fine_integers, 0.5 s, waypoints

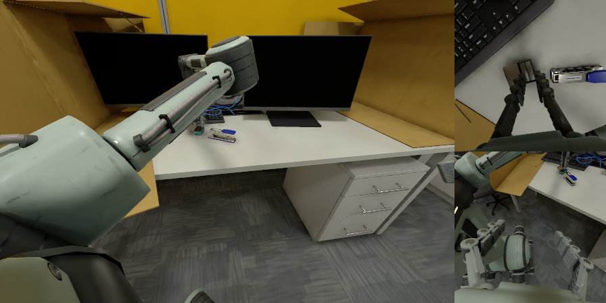R 350 -52 1002, -5 79 -62, 94 -18 -30, 102. L 618 569 800, 15 9 -98, 38 -92 -3, 20. Camera 139 53 1108, 66 50 -56, 60 -80 0
34970,-5227,100156,-18750,-13392,-5988,10169,61831,56916,80004,-30139,-5940,-2527,2032

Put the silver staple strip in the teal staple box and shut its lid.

36995,7218,95037,-18543,-13179,-7674,6834,62554,56285,81463,-30187,2070,237,5045
